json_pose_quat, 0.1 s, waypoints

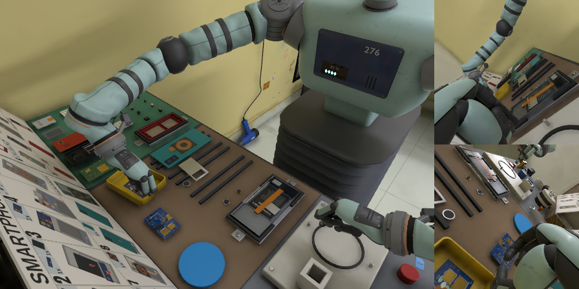R 613 -206 48, -1 3 -100, -12 99 3, 3, tips 15 28 91, 15 51 91, 5 37 60. L 437 134 80, 2 -44 -90, -16 89 -44, 0, tips 18 -37 67, 15 -40 105, 5 -37 62. Base. Camera 804 197 537, -56 -52 -64, -69 73 1
{"right": {"position": [0.613, -0.206, 0.048], "rotation": [0.002, 0.058, -0.998, -0.014], "gripper": 0.003, "thumb": [0.015, 0.028, 0.091], "index": [0.015, 0.051, 0.091], "middle": [0.005, 0.037, 0.060]}, "left": {"position": [0.437, 0.134, 0.080], "rotation": [0.007, 0.079, -0.971, 0.226], "gripper": 0.000, "thumb": [0.018, -0.037, 0.067], "index": [0.015, -0.040, 0.105], "middle": [0.005, -0.037, 0.062]}, "base": [0.000, 0.000, 0.000]}

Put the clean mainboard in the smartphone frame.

{"right": {"position": [0.627, -0.164, 0.045], "rotation": [0.002, 0.028, -1.000, -0.014], "gripper": 0.004, "thumb": [0.015, 0.027, 0.091], "middle": [0.005, 0.037, 0.061]}, "left": {"position": [0.437, 0.134, 0.081], "rotation": [0.008, 0.081, -0.970, 0.227], "index": [0.014, -0.040, 0.104], "middle": [0.005, -0.037, 0.063]}, "base": [0.000, 0.000, -0.001]}
